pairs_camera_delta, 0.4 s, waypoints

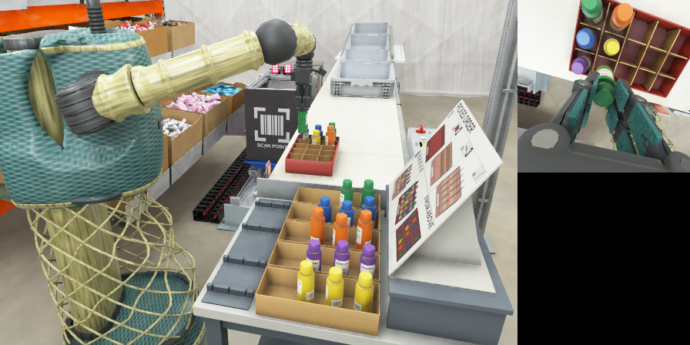R 176 -270 1608, 2 91 41, -26 40 -88, 24. Base. Camera 631, -2 -91 -41

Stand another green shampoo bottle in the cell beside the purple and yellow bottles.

position x=+1 y=+22 z=+9 rotation rx=+0.2 ry=+0.1 rz=-0.2 grip=-24
